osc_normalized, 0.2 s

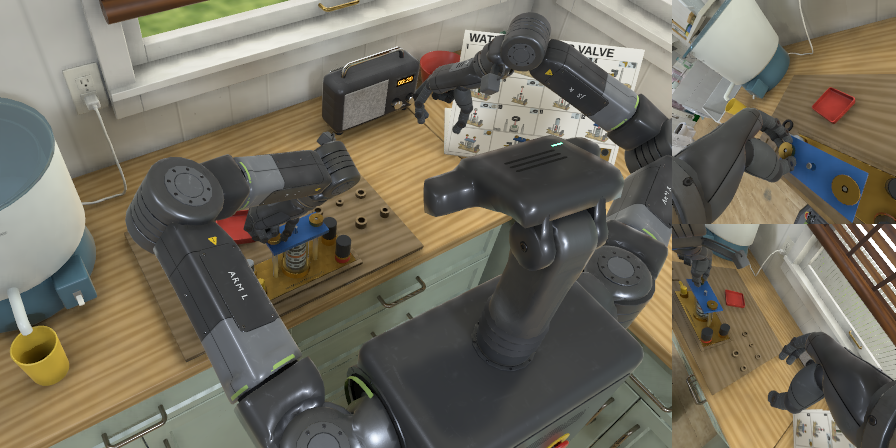R 458 -293 301, 0 -1 -100, 85 52 0, 52, tips 15 13 124, 24 80 125, 6 81 125, -10 40 66, -22 39 60. L 468 54 151, 0 0 -100, -56 -83 0, 19, tips 16 -30 124, 24 -63 126, 6 -65 125, -10 -41 57, -21 -41 52. Base. Camera -178 337 994, 55 -36 -75, -50 -87 5

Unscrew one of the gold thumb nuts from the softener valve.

[0.000, 0.000, 0.000, 0.000, 0.000, 0.000, -0.09, 0.000, 0.000, 0.000, 0.000, 0.000, 0.000, 0.000, 0.000, 0.000, 0.000, 0.000, 0.000, 0.000, 0.000, 0.000, 0.001, -0.002, 0.000, -0.001, -0.003, 0.661, 0.90, 0.001, 0.013, 0.008, 0.000, 0.000, 0.000, -0.003, -0.008, 0.006, 0.000, 0.000, 0.000, 0.000, 0.000, 0.000, 0.000, 0.000, 0.000]
